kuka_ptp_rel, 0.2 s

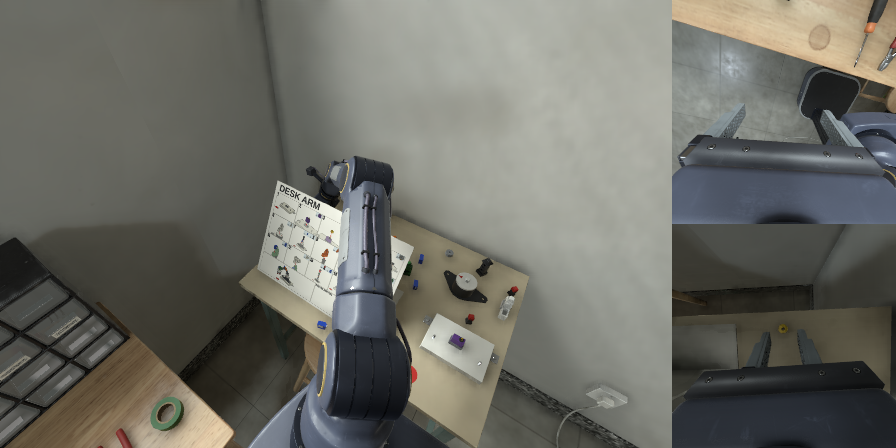R joints 56 61 5 48 7 41 -65, 498 -667 49, 41 1 -91, 3 -100 0, 38. L joints -28 -34 -51 112 -45 85 -7, 191 470 346, 0 0 -100, 17 -99 0, 110. Torso joints 534. Base. Camera 15 -67 826, 37 -56 -74, -83 -56 0

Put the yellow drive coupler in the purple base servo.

R: PTP_REL {A1 -0.11, A2 1.91, A3 0.03, A4 -1.35, A5 -0.03, A6 -0.55, A7 -0.10}
